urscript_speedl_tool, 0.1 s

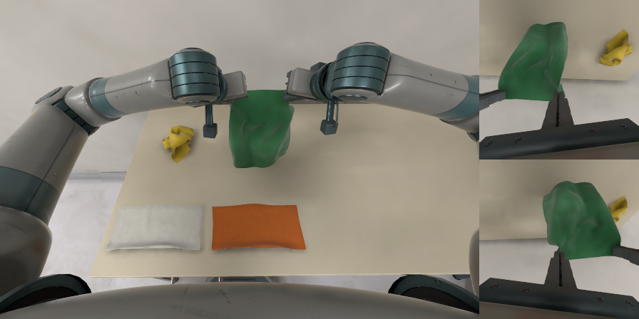R 143 359 468, -17 70 70, -97 -23 -1, 2. L -27 363 464, 16 69 70, -97 23 0, 2. Base. Head 0 55. Camera 1490, 0 82 57, 100 0 0

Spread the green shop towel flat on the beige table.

speedl(in_tool([0.003, 0.000, -0.007, 0.00, 0.00, 0.00]), a=5) # right
rq_move(255) # right
speedl(in_tool([0.000, 0.000, 0.000, 0.00, 0.00, 0.00]), a=5) # left
rq_move(255) # left
set_base([0.000, 0.000, 0.00])
set_head([0.00, 0.00])
